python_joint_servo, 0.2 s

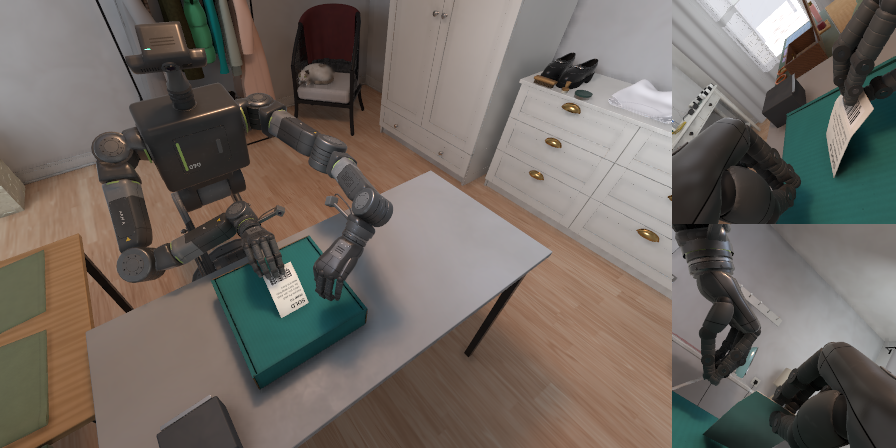R joints 58 14 -68 107 -41 -81 71, 598 0 152, 86 -6 -50, 50 -1 87, 0, tips 14 40 123, 21 51 125, 4 52 125, -12 50 121, -27 49 110. L joints 93 14 -62 35 110 -72 -62, 695 69 138, 7 -25 -97, -25 93 -26, 0, tips 13 -43 122, 22 -51 126, 4 -51 125, -13 -51 122, -28 -52 110. Torso joints 190. Base. Camera 1069 -138 782, -59 38 -71, 56 83 -1
right.servo_j([1.017, 0.246, -1.193, 1.868, -0.715, -1.409, 1.245])
right.gripper.move(0.000)
right.move_thumb(0.014, 0.040, 0.123)
right.move_index(0.021, 0.051, 0.125)
right.move_middle(0.004, 0.052, 0.125)
right.move_ring(-0.012, 0.050, 0.121)
right.move_little(-0.027, 0.049, 0.110)
left.servo_j([1.624, 0.252, -1.088, 0.605, 1.915, -1.258, -1.078])
left.gripper.move(0.000)
left.move_thumb(0.013, -0.043, 0.122)
left.move_index(0.022, -0.051, 0.126)
left.move_middle(0.004, -0.051, 0.125)
left.move_ring(-0.013, -0.051, 0.122)
left.move_little(-0.028, -0.052, 0.110)
torso.move(0.190)
base.move(0.000, 0.000, 0.000)

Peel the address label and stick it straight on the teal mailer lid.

right.servo_j([1.013, 0.236, -1.192, 1.863, -0.715, -1.421, 1.242])
right.move_thumb(0.014, 0.047, 0.121)
right.move_index(0.020, 0.046, 0.123)
right.move_middle(0.004, 0.050, 0.123)
left.move_thumb(0.014, -0.044, 0.122)
left.move_index(0.022, -0.049, 0.125)
left.move_middle(0.004, -0.049, 0.124)
